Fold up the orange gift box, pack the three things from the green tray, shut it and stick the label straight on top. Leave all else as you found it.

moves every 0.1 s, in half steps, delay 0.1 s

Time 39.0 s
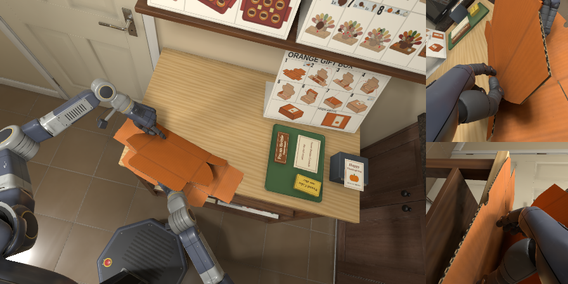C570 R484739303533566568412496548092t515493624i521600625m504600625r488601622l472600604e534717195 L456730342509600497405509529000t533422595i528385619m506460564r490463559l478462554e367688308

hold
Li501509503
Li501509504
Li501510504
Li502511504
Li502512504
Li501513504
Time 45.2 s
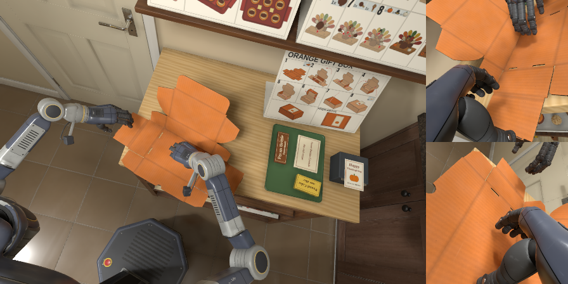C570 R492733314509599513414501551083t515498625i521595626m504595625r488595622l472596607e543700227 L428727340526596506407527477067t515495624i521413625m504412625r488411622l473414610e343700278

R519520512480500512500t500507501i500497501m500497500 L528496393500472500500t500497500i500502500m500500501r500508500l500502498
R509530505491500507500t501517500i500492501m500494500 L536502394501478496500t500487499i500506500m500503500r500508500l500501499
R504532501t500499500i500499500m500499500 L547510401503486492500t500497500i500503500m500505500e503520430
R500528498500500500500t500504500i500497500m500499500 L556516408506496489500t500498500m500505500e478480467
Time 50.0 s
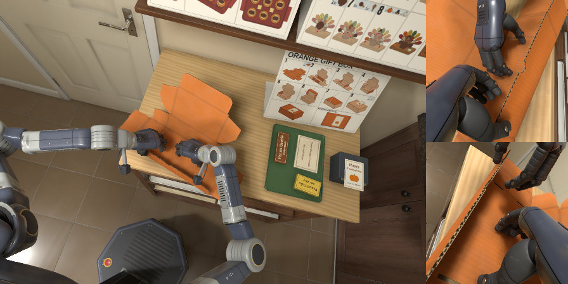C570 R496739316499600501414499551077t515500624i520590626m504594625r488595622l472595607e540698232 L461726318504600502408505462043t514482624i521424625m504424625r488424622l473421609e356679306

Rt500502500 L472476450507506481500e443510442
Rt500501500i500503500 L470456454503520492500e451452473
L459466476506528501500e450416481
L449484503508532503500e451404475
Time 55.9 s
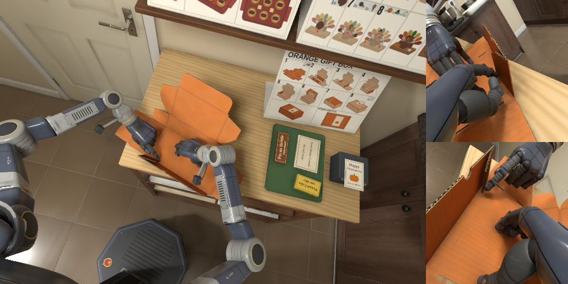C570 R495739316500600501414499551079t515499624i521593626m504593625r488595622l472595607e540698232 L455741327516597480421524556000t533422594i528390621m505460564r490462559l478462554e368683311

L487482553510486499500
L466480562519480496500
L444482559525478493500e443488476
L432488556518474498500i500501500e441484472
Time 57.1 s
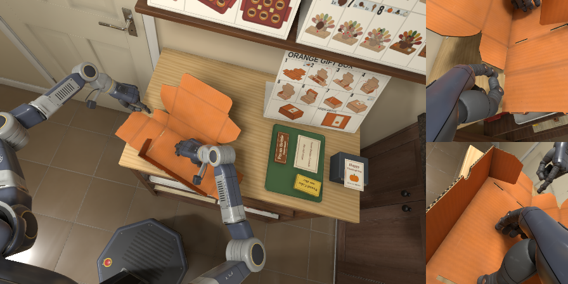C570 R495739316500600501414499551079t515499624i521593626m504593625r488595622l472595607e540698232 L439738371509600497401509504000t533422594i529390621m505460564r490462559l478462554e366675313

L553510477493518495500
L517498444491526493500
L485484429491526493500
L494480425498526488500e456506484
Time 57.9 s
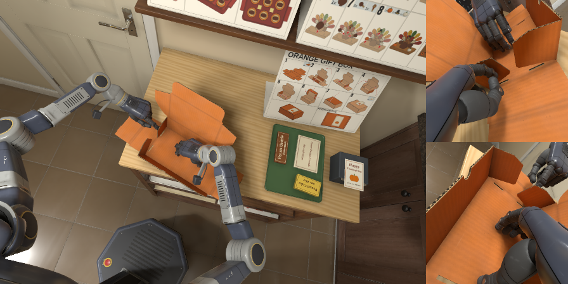C570 R495739316500600501414499551079t515499624i521593626m504593625r488595622l472595607e540698232 L453737351523597492408524530000t533422594i528392622m505460564r490462559l478462554e367680312

L560524486505480476500
L549526496501472480500i500498500
L536524499498470486500i500498500
L520512501499480492500
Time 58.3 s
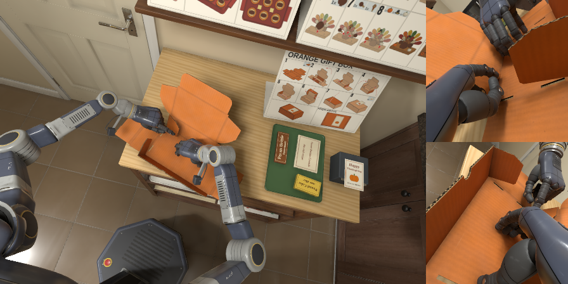C570 R495739316500600501414499551079t515499624i521593626m504593625r488595622l472595607e540698232 L466742348539592500409538516000t533422594i530390622m505460564r490462559l478462554e367691306

L504502501500494498500
L490492499501510504500i499500500
L476484499503524510500
L464478501502528514500e506456529
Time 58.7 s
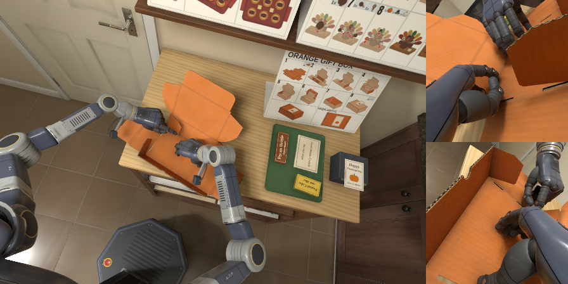C570 R495739316500600501414499551079t515499624i521593626m504593625r488595622l472595607e540698232 L466741348539592501409538517000t533422594i530389622m505460564r490462559l478462554e366693305

L453474504500526518500i499500499
L436478514493520521500
L422486526487510523500
L420496528483502508500e497480506
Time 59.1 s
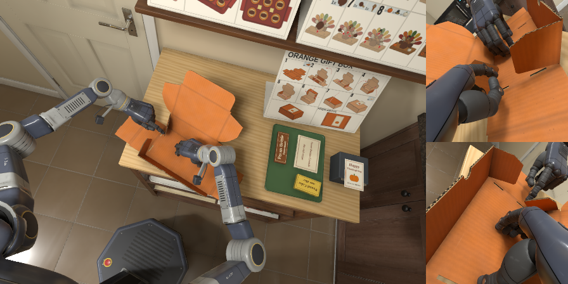C570 R495739316500600501414499551079t515499624i521593626m504593625r488595622l472595607e540699232 L453737351525597492409526532000t533422594i529390621m505460564r490462559l478462554e366684310

L425502520481500491500i500501501
L450490514480498483500
L481476508478498483500
L498482504485500490500
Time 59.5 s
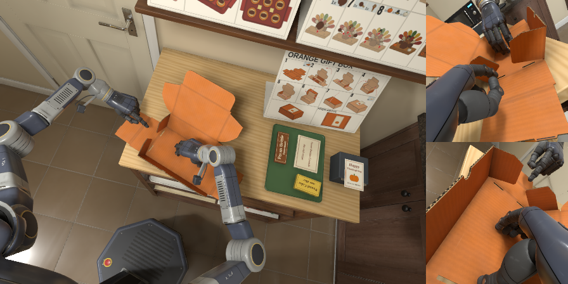C570 R495739316500600501414499551079t515499624i521593626m504593625r488595622l472595607e541699232 L439735354532592479411537527000t533422594i528390622m505460564r490462559l478462554e366683310

L502494500494500497500
hold
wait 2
Lt503498500i500495497m500501505
Lt514492498i500486492m500498529r500503512l500501504
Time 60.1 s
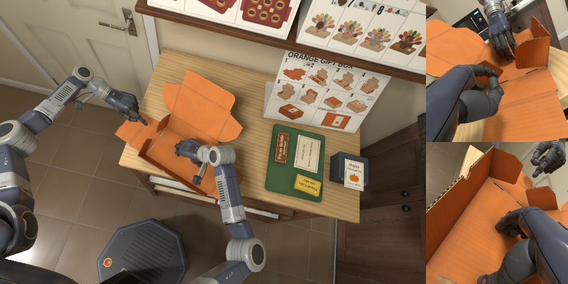C570 R495739316500600501414499551079t515499624i521593626m504593625r488595622l472595607e540698232 L440733355534590474412541525000t533422594i528390622m505460564r490462559l478462554e368684311

Lt520485492i499474483m499462559r498484549l498498528
Lt518480484i498474480m499402543r493432559l489466549
Lt510482481m499397508r493399526l482425533
Li499492492r495418491l485424503
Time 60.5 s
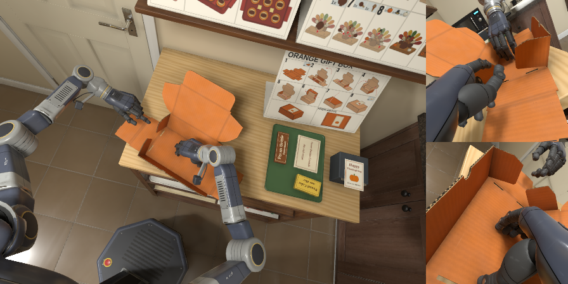C570 R495739316500600501414499551079t515499624i521593626m504593625r488595622l472595607e540698232 L440733355534590474412540525002t555408587i527365605m504418627r488443612l476458588e368684311

Lt498494493r499463482l492456484
Lt498499499m500490491r500490492l499485489
Lt506506505m500493493r500493493l500495495
Lt501506505l500498498
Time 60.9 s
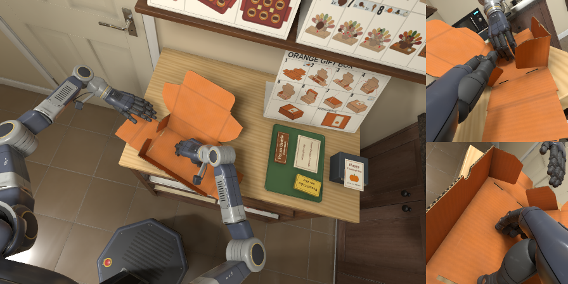C570 R495739316500600501414499551079t515499624i521593626m504593625r488595622l472595607e540698232 L440733355534590474412540525027t556396574i527357597m504351607r483361604l461382590e368684311

Lt502506503
Lt503505500
Lt508505498
Lt512507498
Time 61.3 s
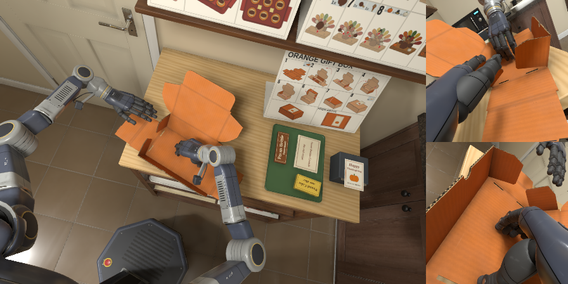C570 R495739316500600501414499551079t515499624i521593626m504593625r488595622l472595607e540698232 L440733355534590474412540525037t559403579i527357597m504347602r483356598l461382591e368684311

Lt514509499
Lt514511499
Lt514513500
Lt513515501
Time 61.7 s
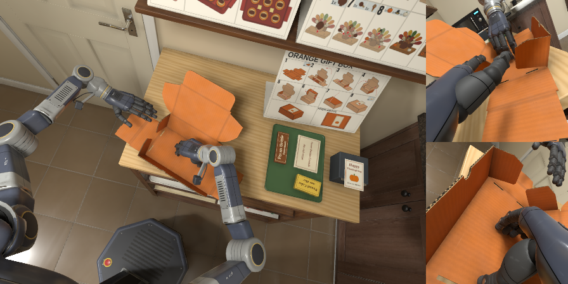C570 R495739316500600501414499551079t515499624i521593626m504593625r488595622l472595607e540698232 L440733355534590474412540525046t575413577i527357597m504347602r483356598l461382591e368684311

Lt511519506
Lt507521509
Lt505522510
L504498497t503522509
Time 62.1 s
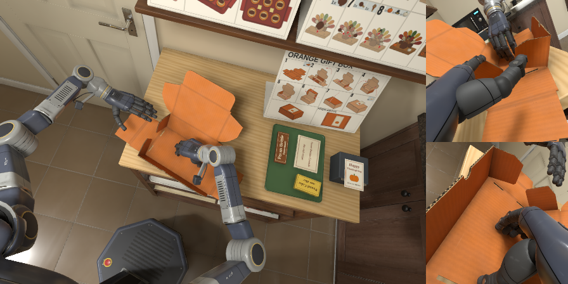C570 R495739316500600501414499551079t515499624i521593626m504593625r488595622l472595607e540698232 L440733355534590474412540525068t589435582i527357597m504347602r483356598l461382591e368684311

L526496483498498500500t505521504
L551494468494498499500t505520500e501506496
L571492453490498499500t504514499e506508499
L584494446490498499500e512512500
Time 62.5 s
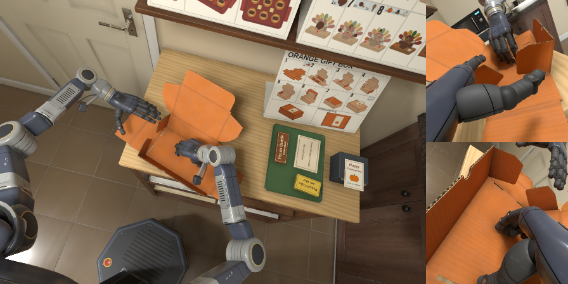C570 R495739316500600501414499551079t515499624i521593626m504593625r488595622l472595607e540698232 L445732351535590473412541523095t595462590i527357597m504347602r483356598l461382591e368685310

L575510453490498501500e520516501
L555524467490498501500
L527528479
L506526485
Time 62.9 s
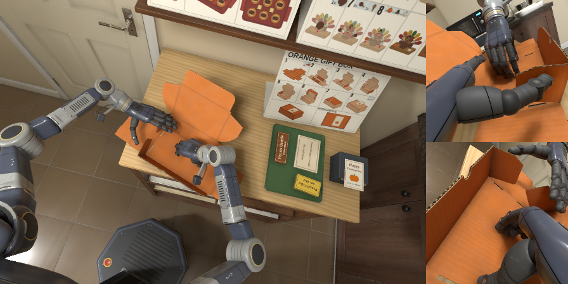C570 R495739316500600501414499551079t515499624i521593626m504593625r488595622l472595607e540698232 L461734341535587466411543518096t597470589i527357597m504347602r483356598l461382591e371688310

L492522481
L485522474502500502500
L484524472
L486526470499500504500e478508485
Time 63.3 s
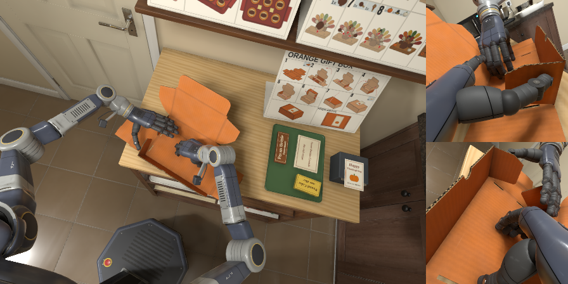C570 R495739316500600501414499552079t514499624i521594626m503593625r488595622l472595607e540698232 L461737337537587468412544519096t597470589i527357597m504347602r483356598l462378586e369691307

L485526472
L485524474498500504500
L492518485
L495516493
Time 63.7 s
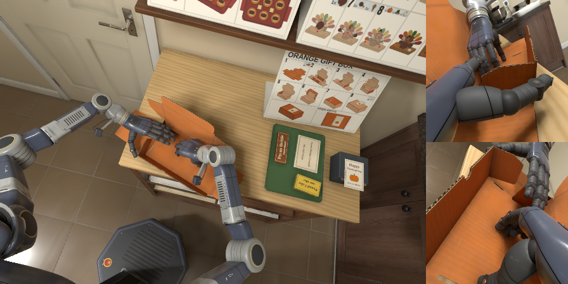C570 R495739316500600501414499552079t514499624i521594626m503593625r488595622l472595607e540698232 L458739332538587470413545520096t597470589i527357597m504347602r483356598l462377586e363693303

hold
hold
Lt502493497
Lt498484500
Lt488474499
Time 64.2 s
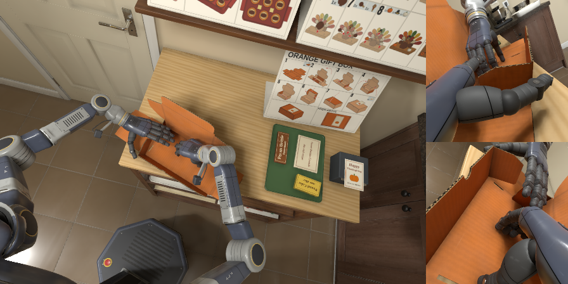C570 R495739316500600501414499551079t514499624i521594626m503593625r488595622l472595607e540698232 L458739331538587470413545520096t598468588i527357597m504347602r483356598l461377585e363694303

Lt482473499
Lt480474498
Lt479477496
Lt479480494
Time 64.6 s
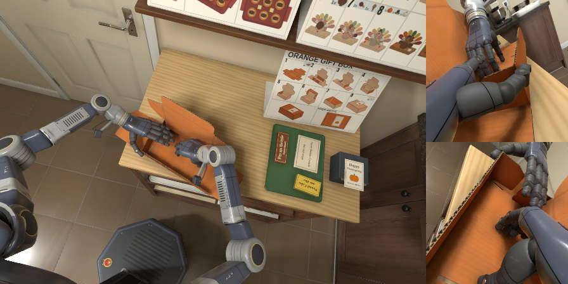C570 R495739316500600501414499551079t514499624i521594626m503593625r488595622l472595607e540698232 L458739331538587470413545520071t582438587i527357597m504347602r483356598l461377585e363694303

L498514498t478482493
Lt479483493
Lt481483494
hold
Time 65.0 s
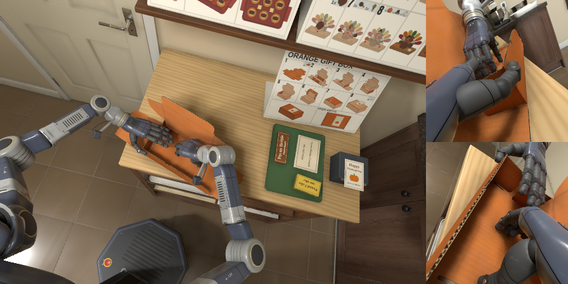C570 R495739316500600501414499552079t514499624i520594626m503593625r488595622l472595607e540698232 L457740330538588471414545522060t573426585i527357597m504347602r483356598l461376585e362694302

hold
L505516511501496506500
L506522515510496501500
L508526517514494500500
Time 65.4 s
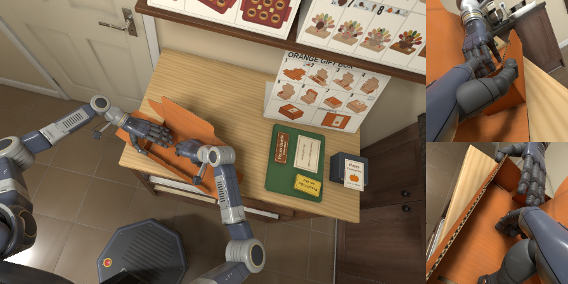C570 R495739316500600501414499552079t514499624i520594626m503593625r488595622l472595607e540698232 L457740330539588473414545524055t573422583i527357597m504347602r483356598l460377585e362694302

L510530519516494500500
L509532521518494500500t500511509e501506496
L507534521518494502500t500515511
L504530517510494503500t499515511
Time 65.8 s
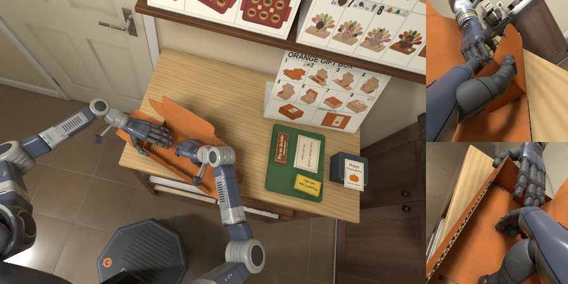C570 R495739316500600501414499552079t513500624i520594626m503594625r488595622l472595607e540698232 L458742333544589486417546531055t575421581i527357597m504347602r483356598l460378586e362697300

Lt497512508
L501522510t494504505
Lt492499504
R501516496
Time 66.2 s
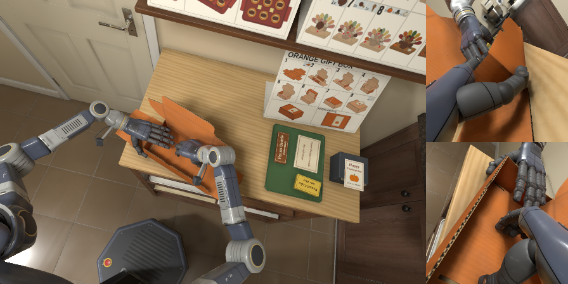C570 R495739316500600501414499552079t513500624i521594626m503594625r488595622l472595607e540698232 L459743334546588492417546532073t579440590i527357597m504347602r483356598l461376585e361698299

R501494494496502499500
R499464494496508499500
R501428494500510500500t501499500e520472501
R502410486500510500500e526464499
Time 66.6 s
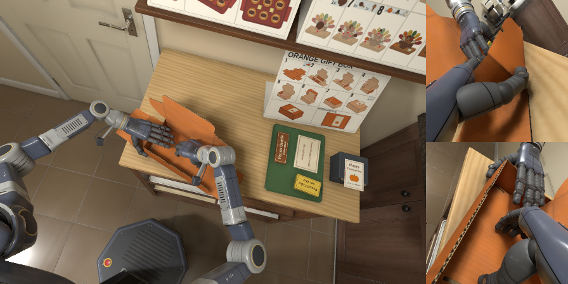C570 R495735315500600500416500554079t514500624i521594626m504594626r488595622l472595607e541698232 L459743335546588492417546532072t578439591i526357597m504347602r483356598l461376584e361698299

R510412471500508500500e528468489
R522422458
R534448440504504499500
R542476423508506499500
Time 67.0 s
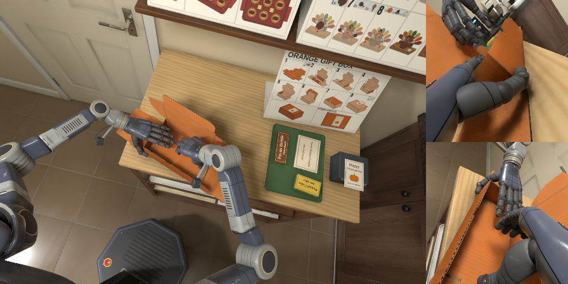C570 R498716309500600501419500559079t515500624i521594626m504594626r488595622l472595607e547691229 L459743335546589492417546532072t578439591i526357597m504347602r483356598l461376584e361698299

R547496415510506501500
R549506416510506499500e504538394
R549510416510506499500e494538390
R549510416510506499500e478542390
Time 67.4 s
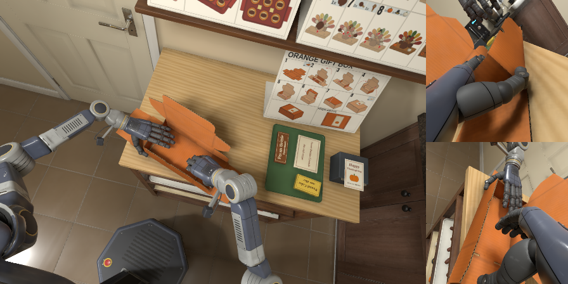C570 R508713291501600509422495562079t515500624i521594626m504594626r488595622l472595607e551698208 L459743335546589492417546532072t578439591i526357597m504347602r483356598l461376584e361698299

R545518415512506500500e456550387
R539528418516508500500e432556386
R523536430516510498500
R509538449516508498500
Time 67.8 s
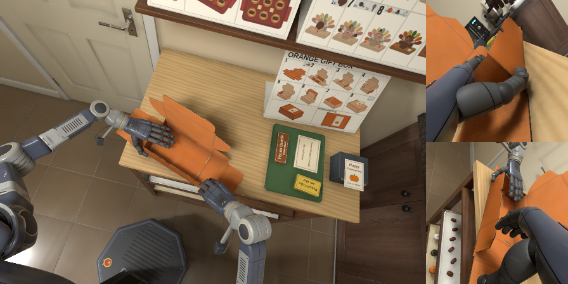C570 R518717272502598520426488566079t515500624i521594626m504594626r488595622l472595607e541709183 L459743334546589492417546532072t578439591i526357597m504347602r483356598l460376584e361698299

R501526476510504499500
hold
hold
R502502502498500500500
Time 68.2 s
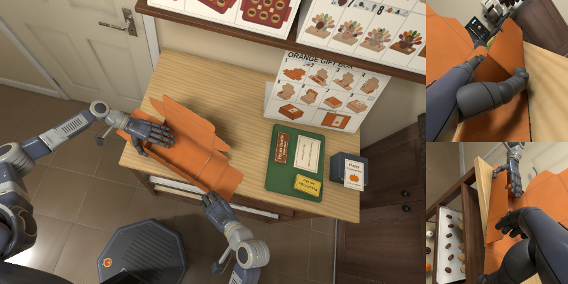C570 R519722266504596528428483568079t515500624i521594626m504594626r488595622l472595607e527717173 L459743334546589492417546531072t578439591i526357597m504347602r483356598l460376584e361698299

Ri500501500
Rt517510502i501509498m500504500r500501500
Rt544532496i503524492m500514499r499510499l499503499
Rt555558479i504534484m500535494r498527493l497507497
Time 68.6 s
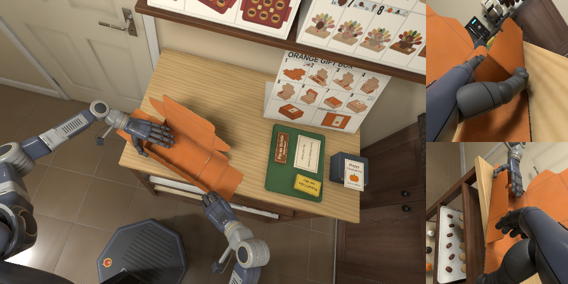C570 R519722265504596528428483568079t520501625i521597625m504595626r488595622l472595607e527717173 L459743334546589492417546531072t578439591i526357597m504347602r483356598l460376584e361698299

Rt536575460i505536476m500550480r496534487l492518488
Rt500571455i503524481m500539478r496535480l490524481
Rt482545471i502512488m500519485r497522484l492518484
Rt484519489i501504495r499507494l495511489
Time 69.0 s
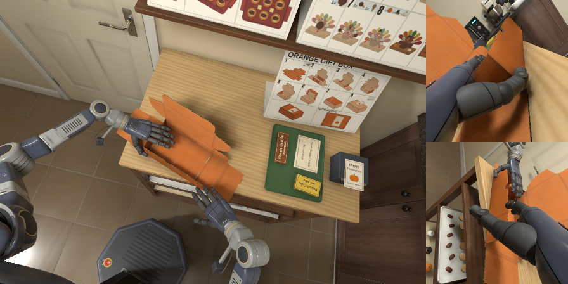C570 R519722266504596528428483568045t576582587i526639602m504647609r484633608l465612597e527717173 L459743334546589492417546532072t578439591i526357597m504347602r483356598l460376584e361698299

Rt491504500i501498503m500492507r500497502
Rt493494509i502491509m500451523r502471517l499498502
Rt489487515i502478518m501403503r505420510l506457518
Rt482481514i502476517m501405454r507404468l515422499
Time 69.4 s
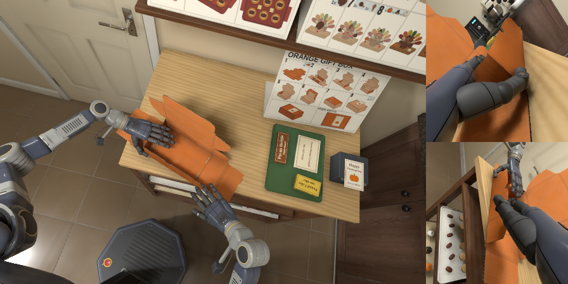C570 R519722266504596528428483568022t557600580i528639602m504633617r483632609l460621588e527717173 L459743334546589492417546532072t578439591i526357597m504347602r483356598l460376584e361698299

Rt481485509i501482511m501447439r505435443l516427462
Rt487491503r502481452l516466453
Rt493496501i499494503l505496472
Rt498497501i499496502m500500497r500501493
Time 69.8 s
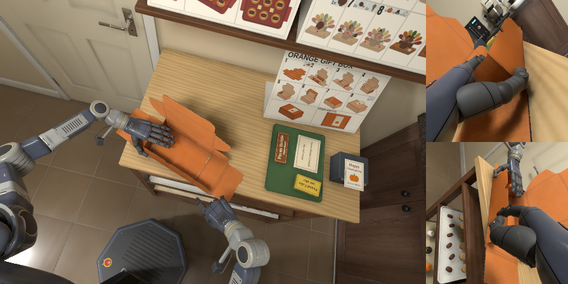C570 R519722266504596528428483568000t535581594i530614619m505540567r490537566l478536565e527717173 L459743334546589492417546532072t578439591i526357597m504347602r483356598l460376584e361698299

R501506504r500500498l500500497
R503528508500498500500t500499500m500500499r500500499l501500497
R506550513500494500500r500500499l500500498
R511558524500494500500
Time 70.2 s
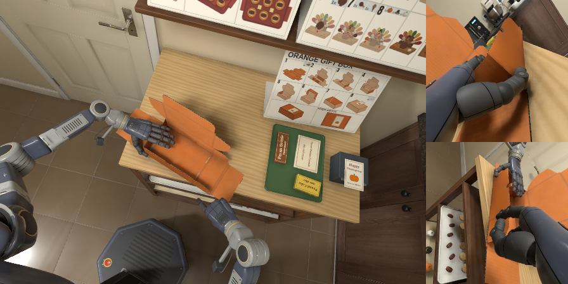C570 R519724266503596528428483567000t533578595i529610621m505540564r490538559l478537556e526718173 L459743334546589492417546532072t578439591i526357597m504347602r483356598l460376584e361698299

R516556534500494500500l500500499
R523546543500492500500
R530534552500494500500
R530522564498496500500
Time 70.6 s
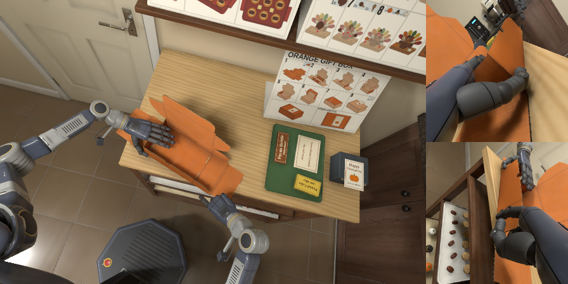C570 R523736273502596528424483563000t533578594i529610621m505540564r490538558l478537555e526719177 L459743334546589492417546531072t578439591i526357597m504347602r483356598l460376584e361698299

R527514572496496501500e561470558
R512510578493494507500
R490510579491492511500
R466510572488488515500
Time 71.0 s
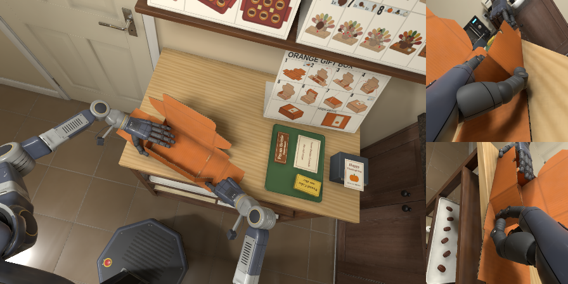C570 R528740288498597524422483560000t533578594i529610621m505540564r490538558l478537554e538713190 L460743335546589492417546531072t577438592i526357597m504347602r483356598l459376584e361698299

R452508560486484516500
R438506540486482516500
R429506519486482516500e500490548
R434502499490484513500i500503499e496498528
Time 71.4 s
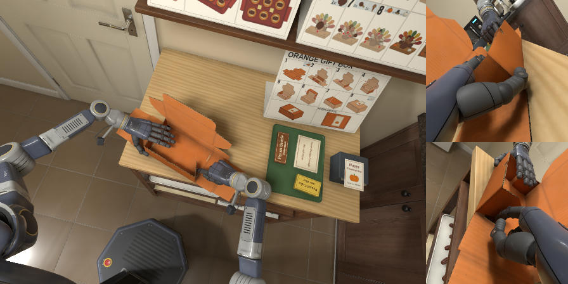C570 R517742300484598512417480553000t533578594i528608622m505540564r490538558l478537554e542708208 L460743335546589492417546531072t577439591i526357597m504347602r483356598l459376584e361698299

R445500487495486509500e493504509
R469500490497492506500
R494502497500498500500
R525502507502506496500i502503499
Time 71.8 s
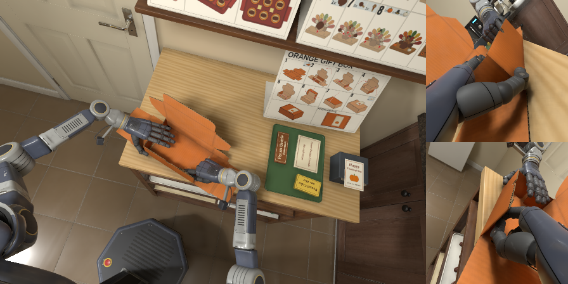C570 R506742299476597505414476546000t533578594i527609622m505540564r490538558l478537554e542708212 L459743335546589492417546531072t577439591i526357597m504347602r483356598l460376584e361698299

R555500511507514491500i503502499
R575496498512520485500
R582492476514524482500i501499500
R578484458508528483500e503508428
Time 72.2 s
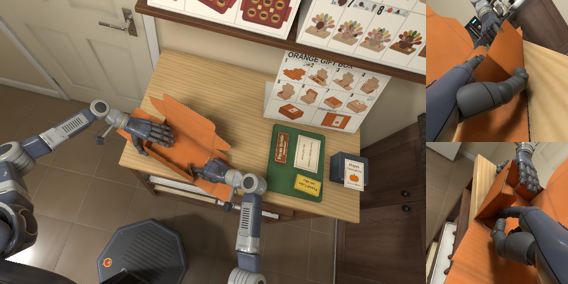C570 R516742300483598512418479553000t533578594i529611621m505540564r490538558l478537554e542708208 L459743335546589492417546531072t577439592i526357597m504347602r483356598l460376584e361698299

R575476453497532490500i499499501e508498439
R576480474490534497500e510488467
R579488500488534500500e517480496
R581496527488534502500e523472521
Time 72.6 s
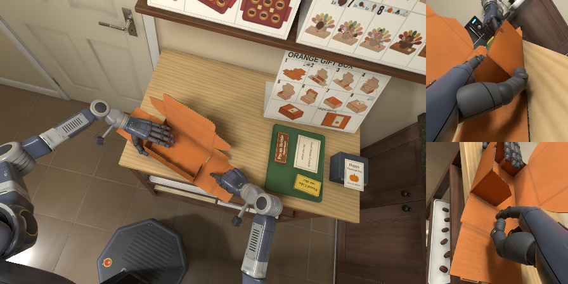C570 R534738292494599515431485571000t533578594i529610621m505540564r490538558l478537554e543708196 L459743335545589492417546531072t576439592i526357597m504347602r483356598l459376584e361698299

R578502549488534502500e527468544
R557504570490526503500e524464566
R528502580492516503500e516466577
R483500556497498506500e503482557
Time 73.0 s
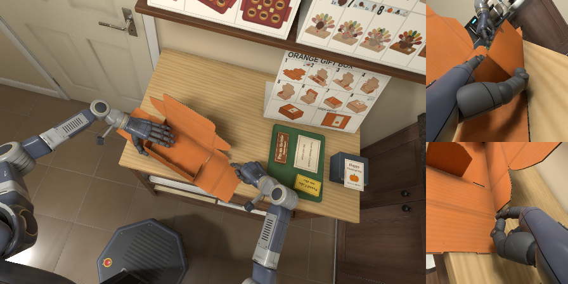C570 R550738302494600507450491586000t533578594i529610622m505540564r490538558l478537554e549701205 L459743335546589492417546531072t576439592i526357597m504347602r483356598l459376584e361698299

R447502517503480510500e493502523
R439512476502474512500
R442520450504474513500
R434520463511474507500
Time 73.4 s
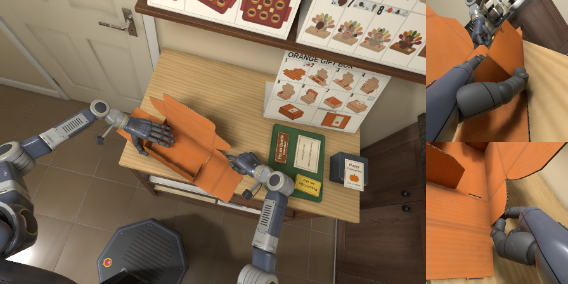C570 R542739306487599505443488581000t533578594i528610622m505540564r490538558l478537554e548701211 L459743335546589492417546531072t577439592i526357597m504347602r483356598l460376584e361698299

R422516492516476502500i501499500
R421514522522484499500i502500499
R428512541529496498500e468534498
R443510549526510501500i502505498e466532496
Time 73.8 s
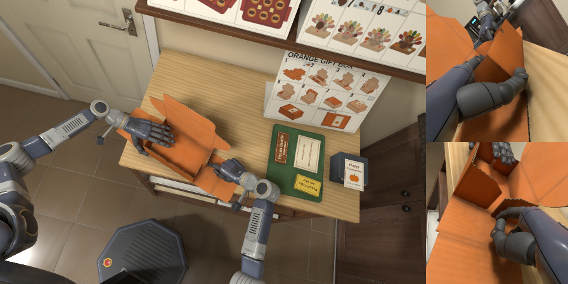C570 R527742304483597515431477569000t533578594i528606623m505540564r490538558l478537554e541709207 L459743335546589492417546531072t576439592i526357597m504347602r483356598l459376584e361698299

R463510552521522507500i502506498e464532497
R478508546517530508500i501503499
R485504534513530508500i500503499
R493502519507518505500
